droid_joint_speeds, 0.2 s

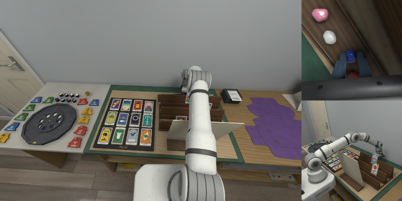R joints 10 71 56 -11 57 -66, 742 -154 32, -8 -15 -98, -88 47 0, 20. Torso joints 594. Base. Head 0 48. Camera 3 150 803, 67 0 -74, 0 -100 0

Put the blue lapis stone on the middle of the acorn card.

[-0.03, -0.10, 0.07, 0.00, 0.03, 0.00, 0.91, 0.000, 0.000, 0.000, 0.00, 0.00, 0.00]
